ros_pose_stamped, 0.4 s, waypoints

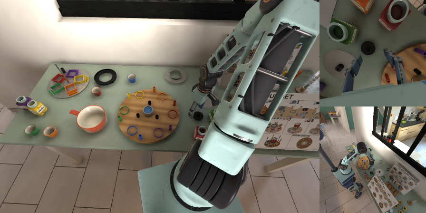R 373 -178 65, 0 1 -100, -52 85 1, 80. Base. Camera -11 118 750, 55 -13 -83, -23 -97 0
pose: {position: {x: 0.3734, y: -0.1777, z: 0.0653}, orientation: {x: 0.271, y: -0.963, z: -0.005, w: 0.000}}
gripper: {position: 0.0798}
base: {forward: 0.0000, left: 0.0000, turn_left: 0.000}

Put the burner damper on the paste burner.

pose: {position: {x: 0.3672, y: -0.1975, z: 0.0506}, orientation: {x: 0.270, y: -0.963, z: -0.002, w: 0.001}}
